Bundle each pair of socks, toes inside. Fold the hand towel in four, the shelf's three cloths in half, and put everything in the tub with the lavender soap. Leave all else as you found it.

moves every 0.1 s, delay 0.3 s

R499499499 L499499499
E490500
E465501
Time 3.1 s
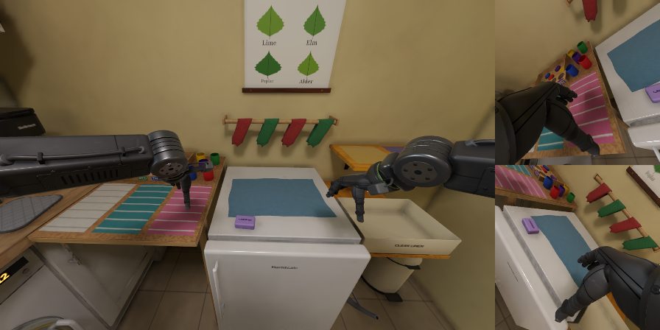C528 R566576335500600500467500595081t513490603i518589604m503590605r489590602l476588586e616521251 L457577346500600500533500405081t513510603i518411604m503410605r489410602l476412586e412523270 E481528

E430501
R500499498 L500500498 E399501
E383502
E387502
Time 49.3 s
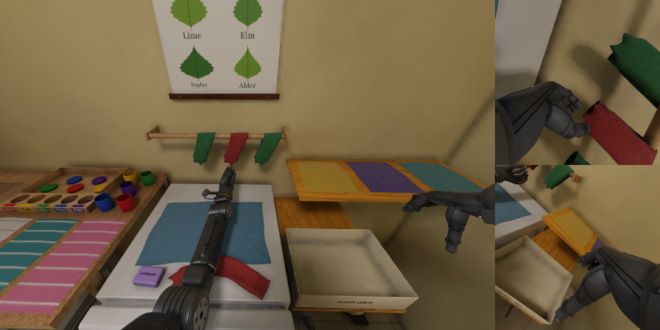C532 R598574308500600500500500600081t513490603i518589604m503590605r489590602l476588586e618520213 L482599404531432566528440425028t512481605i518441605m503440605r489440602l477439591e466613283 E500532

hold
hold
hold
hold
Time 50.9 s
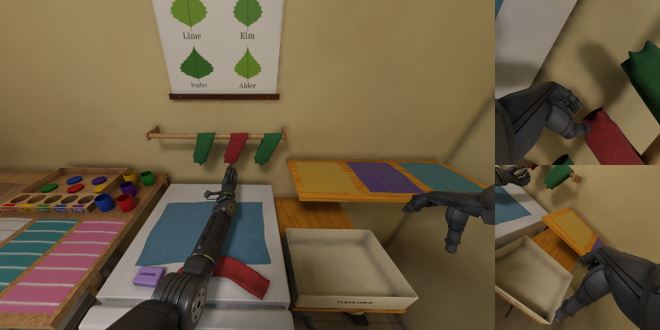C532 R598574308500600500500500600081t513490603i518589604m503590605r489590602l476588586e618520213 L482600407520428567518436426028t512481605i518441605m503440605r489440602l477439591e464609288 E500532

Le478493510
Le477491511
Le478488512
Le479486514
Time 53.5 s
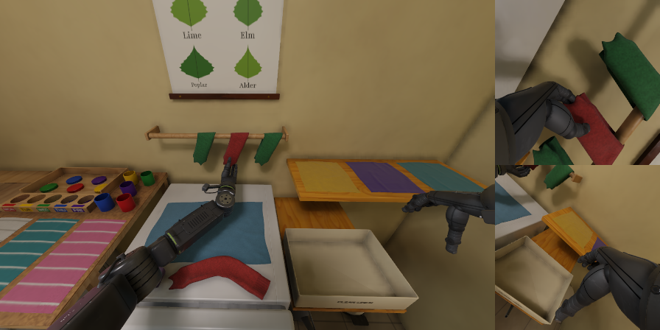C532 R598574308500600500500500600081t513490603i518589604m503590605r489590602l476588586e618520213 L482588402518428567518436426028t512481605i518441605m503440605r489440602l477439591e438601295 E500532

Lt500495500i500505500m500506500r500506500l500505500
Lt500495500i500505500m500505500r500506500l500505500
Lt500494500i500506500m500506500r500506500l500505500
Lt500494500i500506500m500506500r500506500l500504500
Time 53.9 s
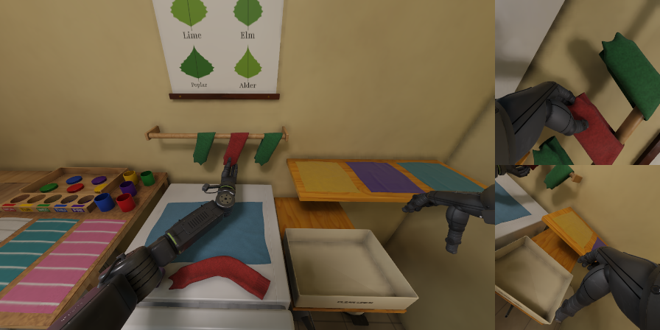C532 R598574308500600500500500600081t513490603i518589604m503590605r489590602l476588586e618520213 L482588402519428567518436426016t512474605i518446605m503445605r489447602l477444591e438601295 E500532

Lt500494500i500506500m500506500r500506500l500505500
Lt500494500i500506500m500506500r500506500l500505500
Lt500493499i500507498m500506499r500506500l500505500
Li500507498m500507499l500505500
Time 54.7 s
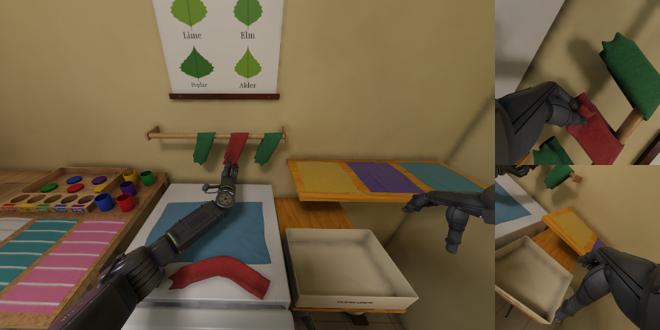C532 R598574308500600500500500600081t513490603i518589604m503590605r489590602l476588586e618520213 L482588402519428567518436426000t512468606i518457606m502458607r489461603l476457592e438601295 E500532

hold
Lt507455471
hold
hold
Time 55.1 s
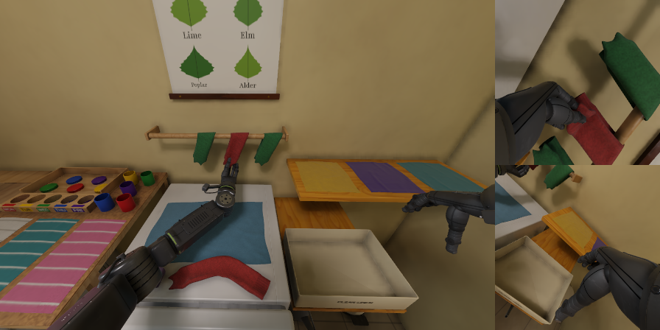C532 R598574308500600500500500600081t513490603i518589604m503590605r489590602l476588586e618520213 L482588402519428567518436426000t512465606i518456606m504457607r489462603l477460592e438601295 E500532

hold
L500495493500500506500
L501492488499500513500
L501489484498499519500
L502488483498499521500e478493499
L502488483499499521500e478490500
L503488483499500521500i496526486
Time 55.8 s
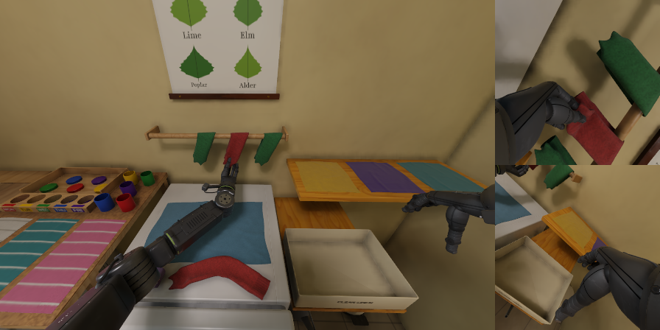C532 R598574308500600500500500600081t513490603i518589604m503590605r489590602l476588586e618520213 L483587400523429567522436426000t512464605i518456606m503457606r489462603l477460592e435601295 E500532

L502488483499500521500
L502487483498499521500
L503487483498499521500
L503488484498499519500
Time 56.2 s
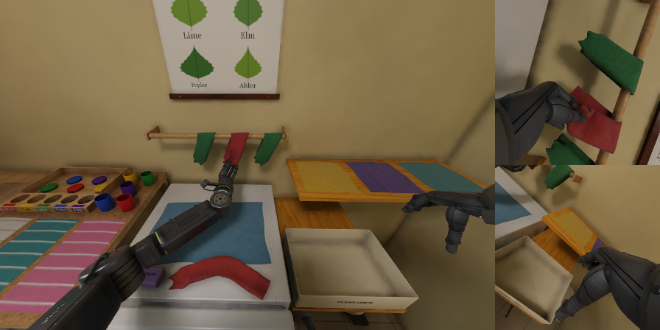C532 R598574308500600500500500600081t513490603i518589604m503590605r489590602l476588586e618520213 L484584395538438569537442428000t512464605i519456606m503457606r489462603l477460592e428598295 E500532

L501491489499500514500
hold
L499498497
hold
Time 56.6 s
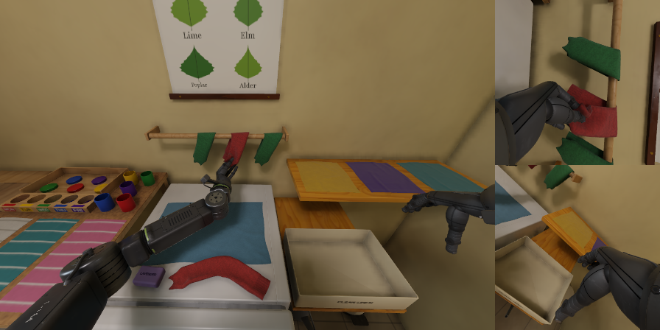C532 R598574308500600500500500600081t513490603i518589604m503590605r489590602l476588586e618520213 L486580390551451571551451429000t511463605i519456606m503457606r489462603l477460592e422594295 E500532

hold
hold
hold
hold
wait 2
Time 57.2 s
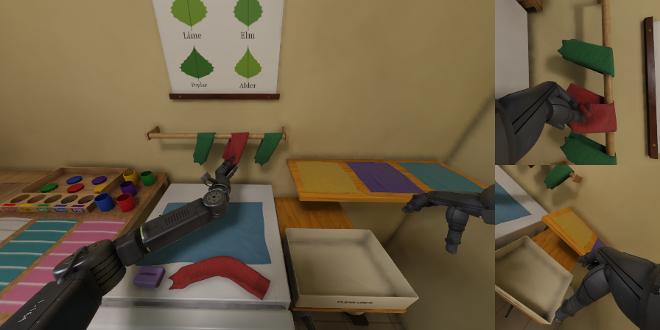C532 R598574308500600500500500600081t513490603i518589604m503590605r489590602l476588586e618520213 L486579388554454571554454429000t511463605i519457606m503456607r489462603l477460592e420593295 E500532

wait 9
L504487496505504503500
L509474493509508506500
L513464489513511509500e490484503
L514463487513512510500
L513465486514512511500
L512467485514512511500
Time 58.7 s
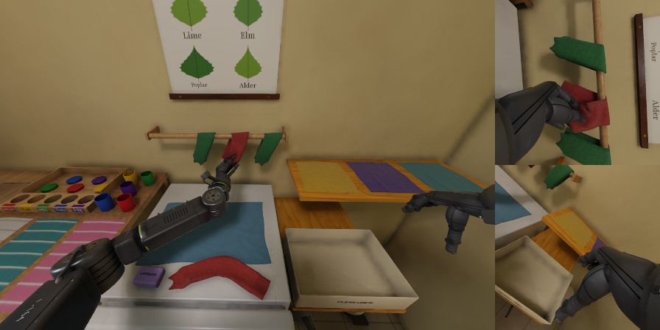C532 R598574308500600500500500600081t513490603i518589604m503590605r489590602l476588586e618520213 L489574387559453565552461424000t511463605i519457606m503456607r489462603l477460592e419592295 E500532

L511469484514512512500
L511470483514512512500m502515491
L511472481514511512500
L510473480514511512500
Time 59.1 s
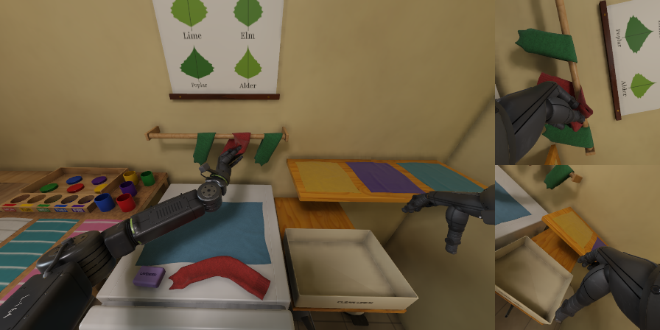C532 R598574308500600500500500600081t513490603i518589604m503590605r489590602l476588586e618520213 L494563382573452549545480413000t511463605i519457606m503456607r489462603l477460592e416587296 E500532

L510475480514510512500
L509477479514510513500
L508479479514509513500
L507479478514509513500
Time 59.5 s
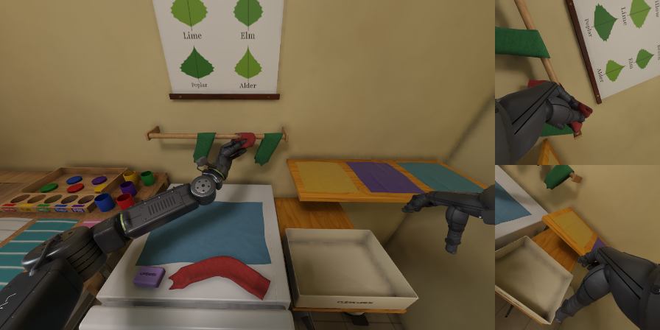C532 R598574308500600500500500600081t513490603i518589604m503590605r489590602l476588586e618520213 L498554376585457531534500406000t511463605i519457606m502456607r489462603l477460592e413583296 E500532

L506481477514508513500
L507484477514508513500
L507486477515508514500e496501497
L507487477515508514500e499505498
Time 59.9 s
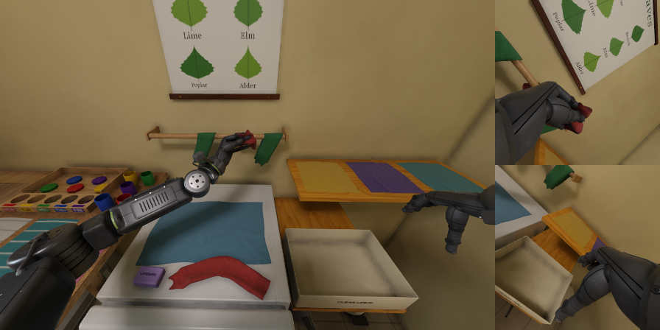C532 R598574308500600500500500600081t513490603i518589604m503590605r489590602l476588586e618520213 L502547368594468514521522405000t511463605i519457606m502456607r489462603l477460592e409579295 E500532

L506489477515507514500e498503498
L506490478514506514500e495493499
L507492478514506514500e488470500
L507493478514506515500e486455501
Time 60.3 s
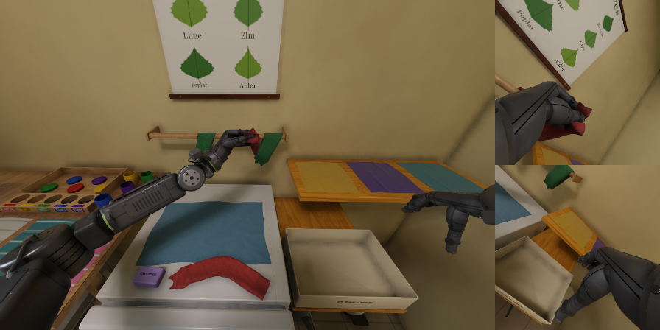C532 R598574308500600500500500600081t513490603i518589604m503590605r489590602l476588586e618520213 L504543361598481502510538408000t511463605i519457606m502456607r489462603l477460592e408579294 E500532

L507496477514506515500e486448500
L505498478514505516500e487452497
L505499480514505515500
L505499481515505515500
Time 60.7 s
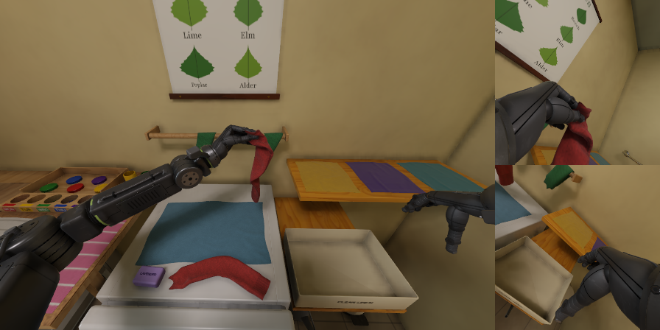C532 R598574308500600500500500600081t513490603i518589604m503590605r489590602l476588586e618520213 L507541354600497494496553415000t511463605i519457606m502456607r489462603l477460592e405573294 E500532

L505499482515504516500
L504500483514504516500
L504501484514503516500
L503503485514503516500
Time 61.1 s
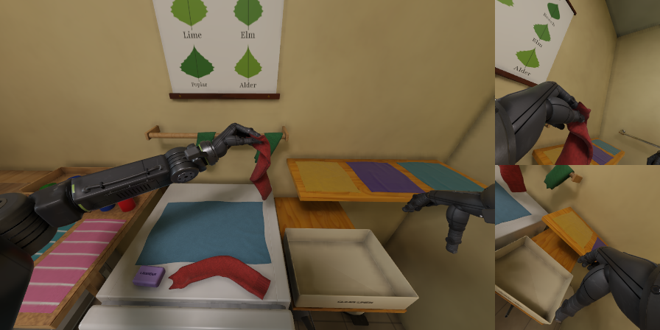C532 R598574308500600500500500600081t513490603i518589604m503590605r489590602l476588586e618520213 L509542348598516490482564425000t511463605i519457606m502456607r489462603l477460592e402558293 E500532

L503504487514503516500
L503505488514503516500
L502505489514502516500
L501505490514501516500
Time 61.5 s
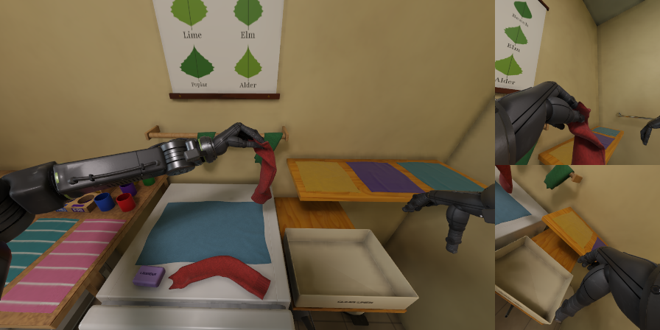C532 R598574308500600500500500600081t513490603i518589604m503590605r489590602l476588586e618520213 L510543343593535491467570437000t511463605i519457606m502456607r489462603l477460592e401546291 E500532

L501505492513501517500
L500505493513501517500
L501505494513501517500
L500506495514500517500
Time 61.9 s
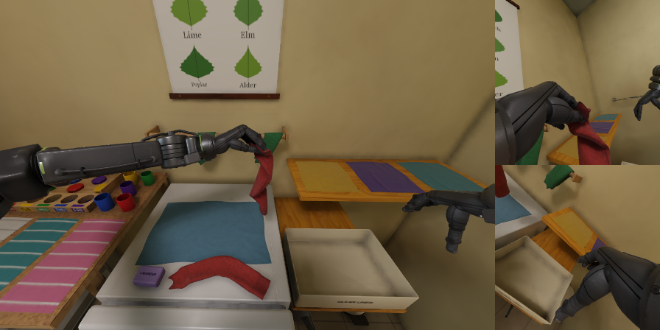C532 R598574308500600500500500600081t513490603i518589604m503590605r489590602l476588586e618520213 L511546340585553496453572450000t511463605i519457606m502456607r489462603l477460592e402536289 E500532

L500505497514500517500
L498505498513499517500
L498504499513499517500
L498505499512499516500
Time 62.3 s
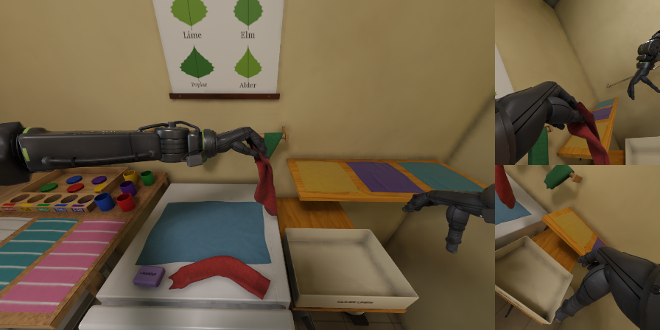C532 R598574308500600500500500600081t513490603i518589604m503590605r489590602l476588586e618520213 L511548339573568505438568461000t511463605i519457606m502456607r489462603l477460592e405526286 E500532

L499505497510503514500
L501506493506507512500
L505507484503511510500
L509509475500514509500
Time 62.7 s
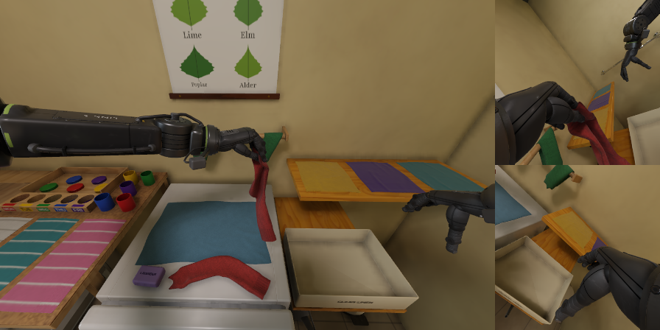C532 R598574308500600500500500600081t513490603i518589604m503590605r489590602l476588586e618520213 L510550339559579516426561470000t511463605i519457606m502456607r489462603l477460592e409516283 E500532

L514511463499516509500
L517511454499516509500
L521512444499516508500
L522511442499515507500
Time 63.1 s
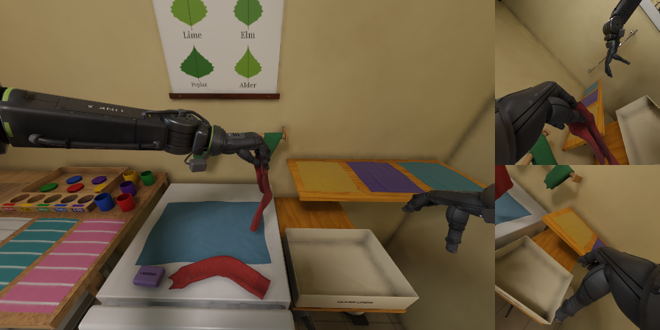C532 R598574308500600500500500600081t513490603i518589604m503590605r489590602l476588586e618520213 L512553334551585512417552482000t511463605i519457606m502456607r489462603l477460592e414510281 E500532

L516509456499511505500
hold
hold
hold
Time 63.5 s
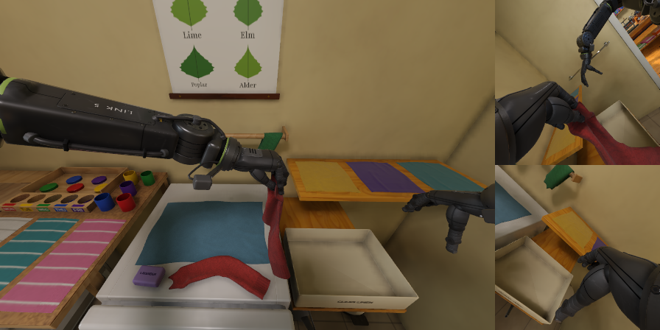C532 R598574308500600500500500600081t513490603i518589604m503590605r489590602l476588586e618520213 L519558316544590503410544497000t511463605i519457606m502456607r489462603l477460592e418506280 E500532

hold
L499499498
L499499498500501500500
hold
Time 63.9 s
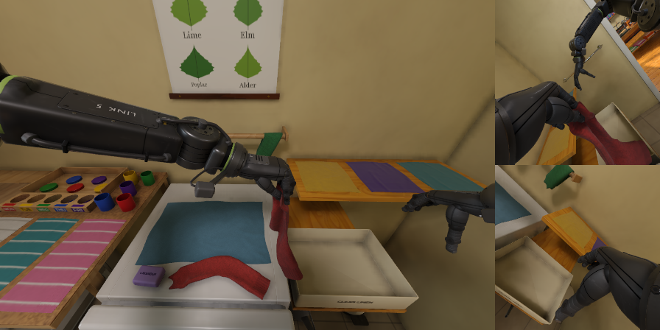C532 R598574308500600500500500600081t513490603i518589604m503590605r489590602l476588586e618520213 L520559312543590501410543499000t511463605i519457606m502456607r489462603l477460592e420505279 E500532

hold
hold
hold
hold
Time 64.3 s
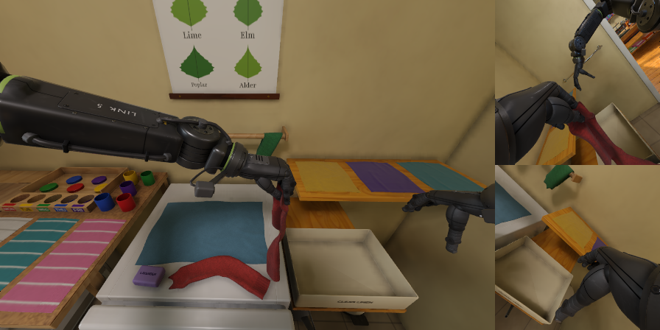C532 R598574308500600500500500600081t513490603i518589604m503590605r489590602l476588586e618520213 L520559312543591501409543500000t511463605i519457606m502456607r489462603l477460592e420505279 E500532

hold
hold
hold
hold
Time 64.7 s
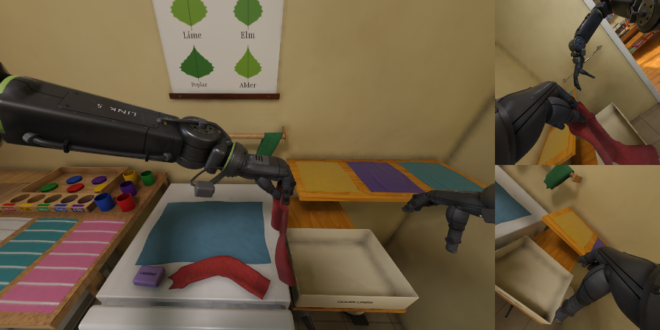C532 R598574308500600500500500600081t513490603i518589604m503590605r489590602l476588586e618520213 L520559312543591500409543500000t511463605i519457606m502456607r489462603l477460592e420505279 E500532

hold
hold
hold
hold
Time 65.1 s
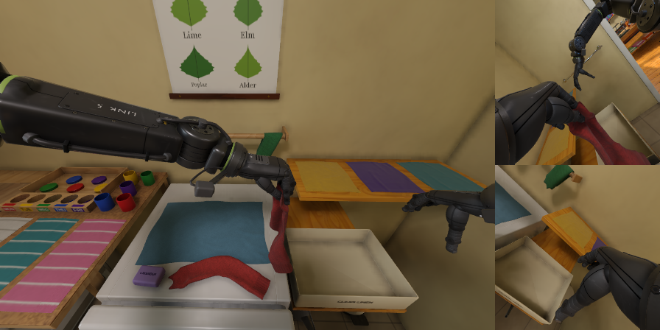C532 R598574308500600500500500600081t513490603i518589604m503590605r489590602l476588586e618520213 L520559312543591501409543500000t511463605i519457606m502456607r489462603l477460592e420505279 E500532

hold
hold
hold
hold
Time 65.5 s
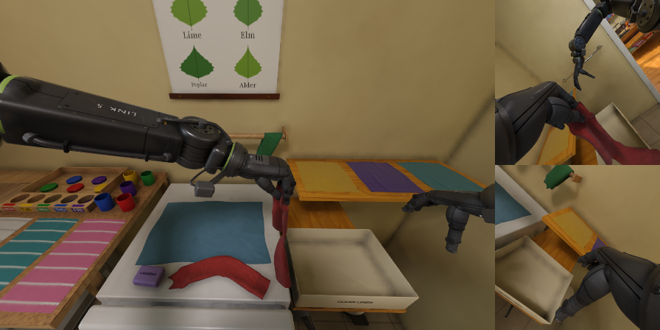C532 R598574308500600500500500600081t513490603i518589604m503590605r489590602l476588586e618520213 L520559312543591501409543500000t511463605i519457606m502456607r489462603l477460592e420505279 E500532

hold
hold
hold
hold
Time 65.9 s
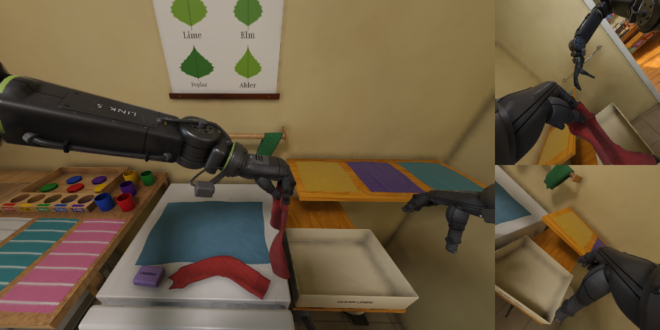C532 R598574308500600500500500600081t513490603i518589604m503590605r489590602l476588586e618520213 L520559312543591501409543500000t511463605i519457606m502456607r489462603l477460592e420505279 E500532

hold
hold
hold
hold
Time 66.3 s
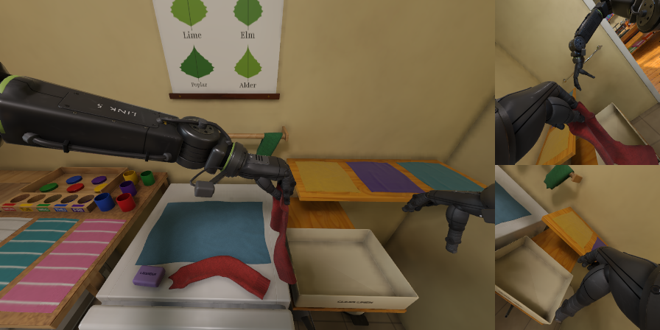C532 R598574308500600500500500600081t513490603i518589604m503590605r489590602l476588586e618520213 L520559312543591501409543500000t511463605i519457606m502456607r489462603l477460592e420505279 E500532

hold
hold
hold
hold
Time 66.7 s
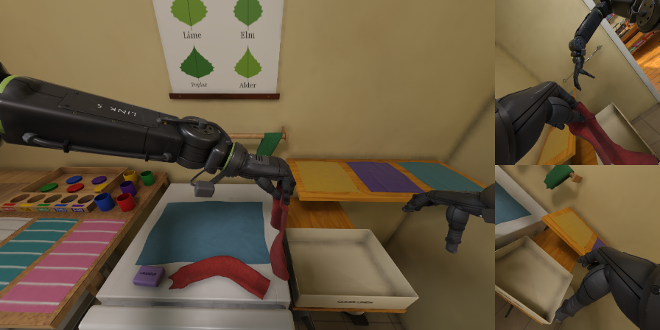C532 R598574308500600500500500600081t513490603i518589604m503590605r489590602l476588586e618520213 L520559312543591501409543500000t511463605i519457606m502456607r489462603l477460592e420505279 E500532

hold
hold
hold
hold
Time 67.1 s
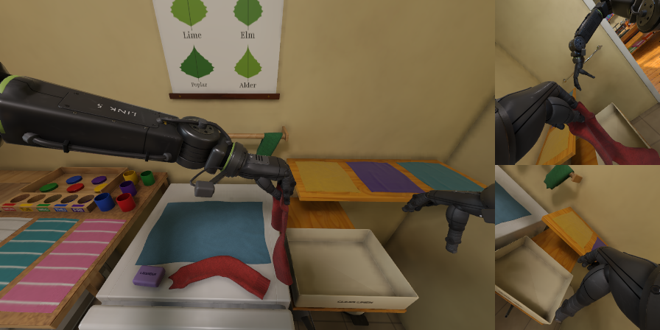C532 R598574308500600500500500600081t513490603i518589604m503590605r489590602l476588586e618520213 L520559312543591501409543500000t511463605i519457606m502456607r489462603l477460592e420505279 E500532

hold
hold
hold
hold
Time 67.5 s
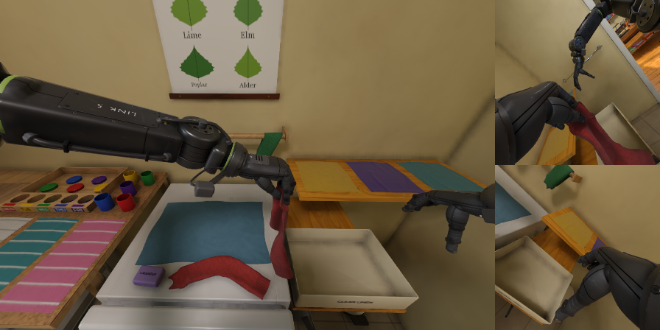C532 R598574308500600500500500600081t513490603i518589604m503590605r489590602l476588586e618520213 L520559312543591501409543500000t511463605i519457606m502456607r489462603l477460592e420505279 E500532

hold
hold
hold
hold
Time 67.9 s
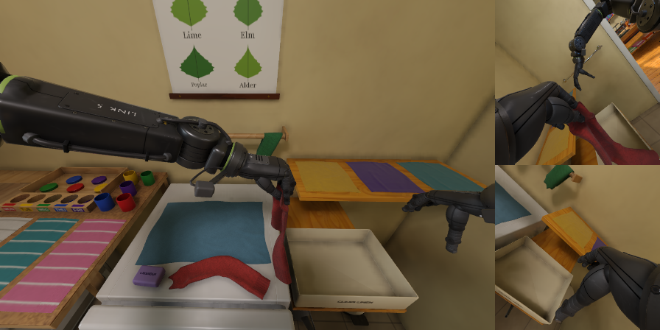C532 R598574308500600500500500600081t513490603i518589604m503590605r489590602l476588586e618520213 L520559312543591501409543500000t511463605i519457606m502456607r489462603l477460592e420505279 E500532

hold
hold
hold
hold
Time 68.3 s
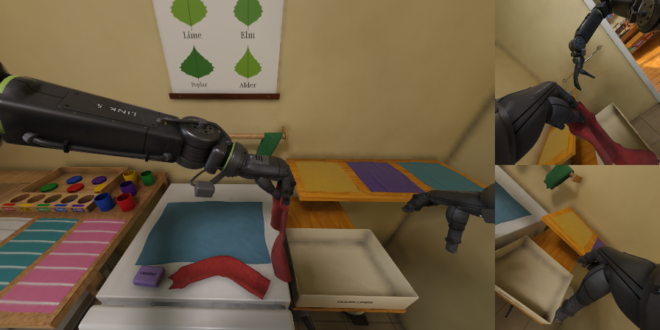C532 R598574308500600500500500600081t513490603i518589604m503590605r489590602l476588586e618520213 L520559312543591501409543500000t511463605i519457606m502456607r489462603l477460592e420505279 E500532

hold
hold
hold
hold
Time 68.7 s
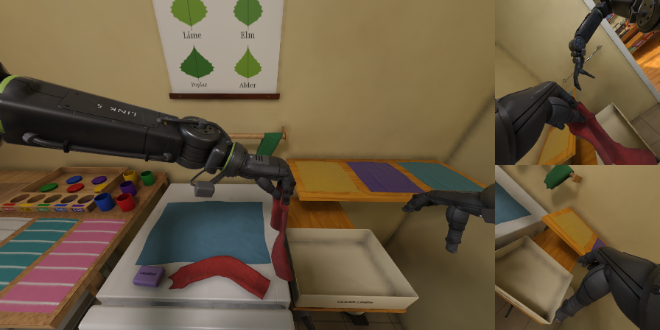C532 R598574308500600500500500600081t513490603i518589604m503590605r489590602l476588586e618520213 L520559312543591501409543500000t511463605i519457606m502456607r489462603l477460592e420505279 E500532

hold
hold
hold
hold
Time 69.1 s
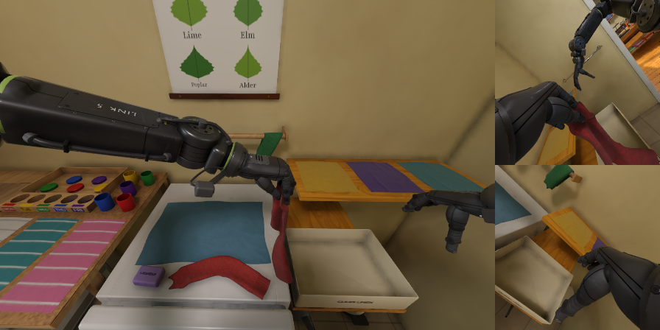C532 R598574308500600500500500600081t513490603i518589604m503590605r489590602l476588586e618520213 L520559312543591501409543500000t511462605i519457606m502456607r489462603l477460592e420505279 E500532

hold
L492509501
L485518504499500501500
L478525504
L475526502
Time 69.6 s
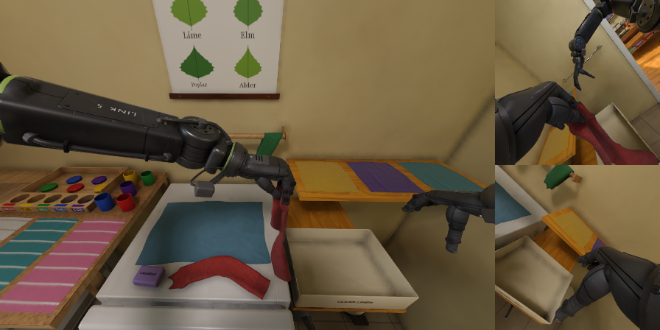C532 R598574308500600500500500600081t513490603i518589604m503590605r489590602l476588586e618520213 L520559312543591501409543500000t511462605i519457606m502456607r489462603l477460592e420505280 E500532

L474526500
L473526498
L473526498
L473526498500501499500
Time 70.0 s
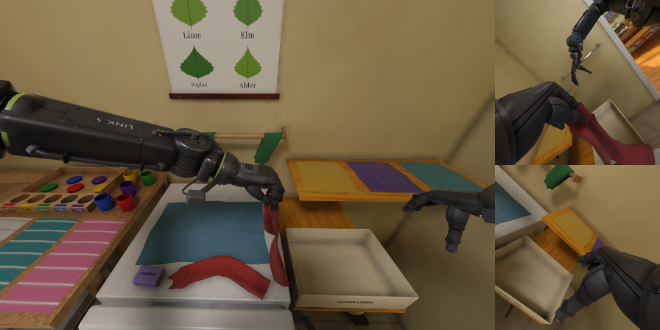C532 R598574308500600500500500600081t513490603i518589604m503590605r489590602l476588586e618520213 L513567314542591500409542499000t511462605i519457606m502456607r489462603l477460592e414510281 E500532

L473526499
L473526499500500498500
L473526498
L474526498500500499500
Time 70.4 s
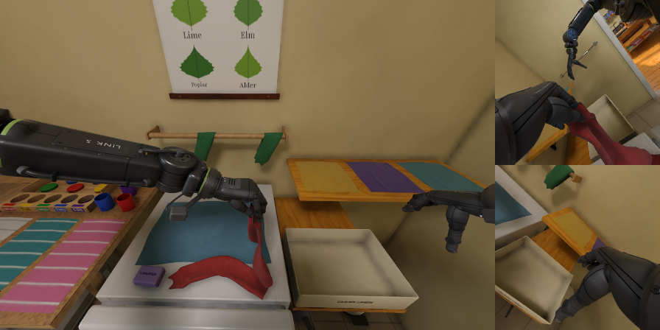C532 R598574308500600500500500600081t513490603i518589604m503590605r489590602l476588586e618520213 L506574314542591500409542500000t511462605i519457606m502456607r489462603l477460592e408515281 E500532

L474525498500500499500
L474526498500500499500e478525495
L474526498500500498500e477528494
L474527497e478530493
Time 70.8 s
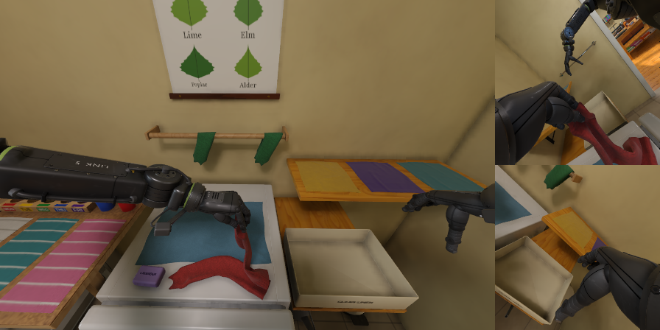C532 R598574308500600500500500600081t513490603i518589604m503590605r489590602l476588586e618520213 L497583313544590500410544500000t511462605i519457606m502456607r489462603l477460592e401522280 E500532

L474527498e479531491
L474527498500500499500e479532489
L475526498501500498500e481532488
L475527498e483531488
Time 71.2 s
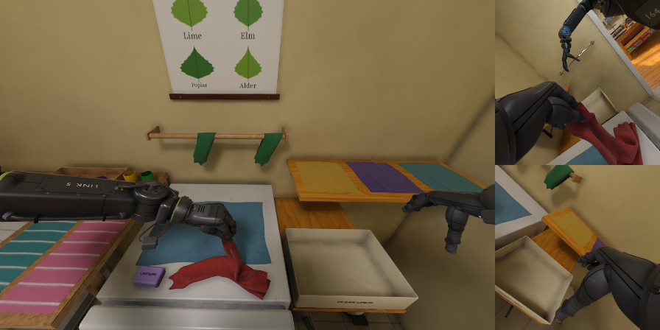C532 R598574308500600500500500600081t513490603i518589604m503590605r489590602l476588586e618520213 L489593313546589500411546500000t511462605i519457606m502456607r489462603l477460592e393532278 E500532

L475527498500500498500e486530488
L475527499500500498500e486530487
L476528498500500498500e488529487
L476528499500500498500e489528487
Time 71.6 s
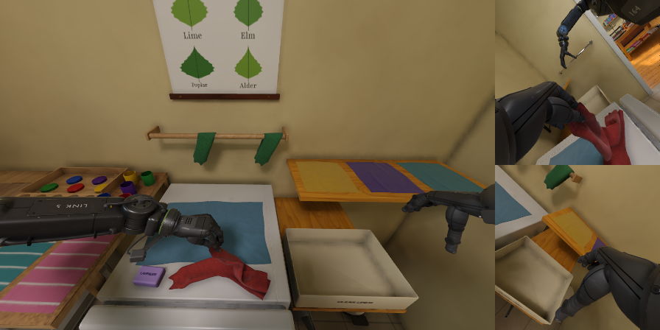C532 R598574308500600500500500600081t513490603i518589604m503590605r489590602l476588586e618520213 L481601313548588500412548500000t511462605i519457606m502456607r489462603l477460592e387543274 E500532

L476528498500501498500e491526488
L475527498500500498500e493523489
L475528498500500498500e495520489
L476528498500500497500
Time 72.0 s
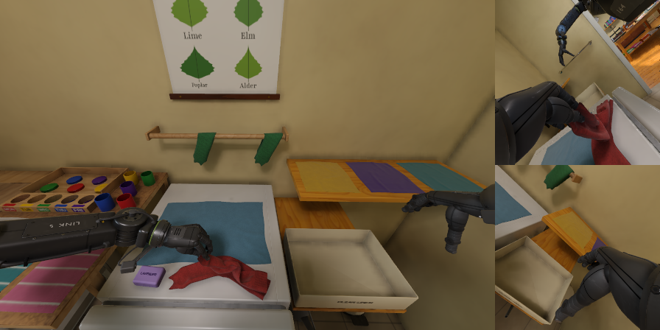C532 R598574308500600500500500600081t513490603i518589604m503590605r489590602l476588586e618520213 L473611313550586500414550500000t511463605i519457606m502456607r489462603l477460592e382553270 E500532

L476527499500500497500
L476527499500500497500
L476527499501500497500
L477526498500500496500
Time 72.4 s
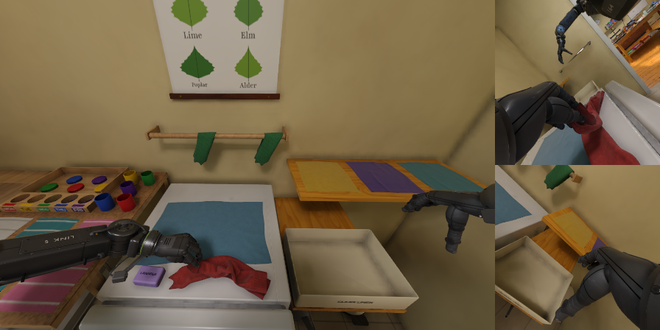C532 R598574308500600500500500600081t513490603i518589604m503590605r489590602l476588586e618520213 L464620312553585500415553500000t511463605i519457606m502456607r489462603l477460592e380560266 E500532

L483519498
L491510498500500499500
hold
hold
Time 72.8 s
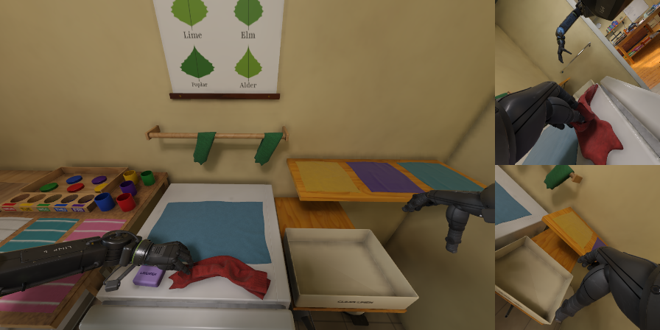C532 R598574308500600500500500600081t513490603i518589604m503590605r489590602l476588586e618520213 L457629312556583500417556500000t511463605i519457606m502456607r489462603l477460592e380564265 E500532

hold
hold
hold
L500500500
L501500500
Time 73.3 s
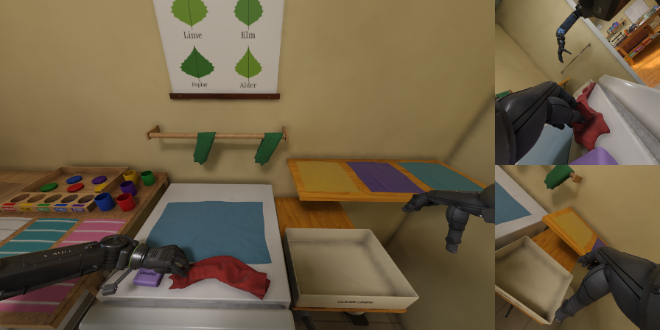C532 R598574308500600500500500600081t513490603i518589604m503590605r489590602l476588586e618520213 L454632312557582500418557500000t511463605i519457606m502456607r489462603l477460592e380566265 E500532

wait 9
L505493500500499506500
L510486501500498511500
L515482501500498516500
L517483501500497517500e501482503
